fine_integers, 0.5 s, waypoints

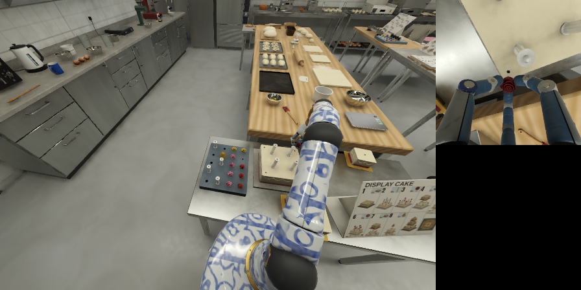R 649 -187 154, -1 0 -100, 79 62 0, 22, tips 0 -19 145, 16 10 145, -16 9 145. Base. Camera 17 165 801, 64 12 -76, 18 -98 0
64897,-18651,15373,-13684,-28209,-3,2198,0,-1896,14532,1648,1018,14520,-1621,920,14538,0,0,0

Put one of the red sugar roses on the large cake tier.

64917,-18589,14686,-13679,-28273,0,707,0,-241,13670,-432,-285,13227,660,-212,13228,6,6,0
